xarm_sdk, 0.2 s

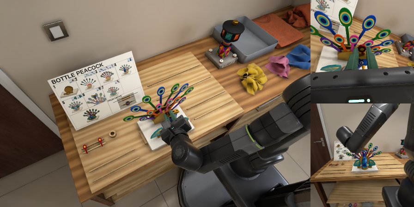R 357 275 259, 87 -27 -42, 0 -85 53, 17. Base. Camera 62 513 944, 46 -27 -85, -48 -88 2
arm.set_servo_cartesian([356.7, 275.3, 259.5, 128.6, -47.3, 42.6])
arm.set_gripper_position(130)
base.move(0.0, 0.0, 0.0)

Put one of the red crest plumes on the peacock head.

arm.set_servo_cartesian([356.6, 275.3, 259.1, 128.6, -47.3, 42.6])
arm.set_gripper_position(215)
base.move(-0.1, 0.1, 0.0)
